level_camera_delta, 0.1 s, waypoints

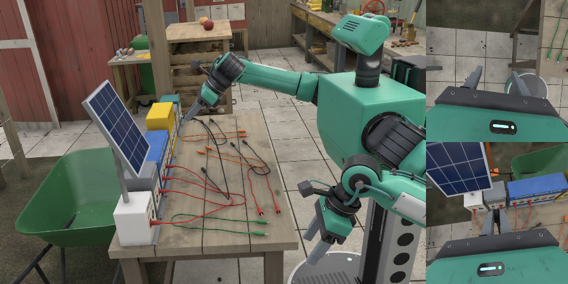R -111 421 1076, -70 72 1, 1 -1 100, 14. L 177 577 616, -42 91 5, 13 0 99, 66. Base. Camera 1610, -3 44 90, 100 8 0

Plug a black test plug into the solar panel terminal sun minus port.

R510590440500499483487 L500500500501499500500 B500500500
